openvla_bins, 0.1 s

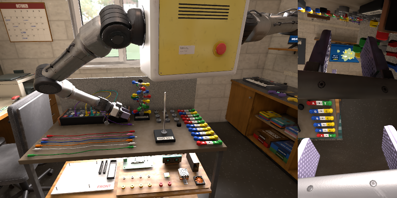R 446 -319 975, 2 93 36, 97 -10 23, 94. L -141 97 987, 84 39 37, -23 -36 90, 45. Camera 528, -1 -93 -36

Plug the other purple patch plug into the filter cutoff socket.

128 128 128 128 128 128 255 129 133 129 127 128 127 123
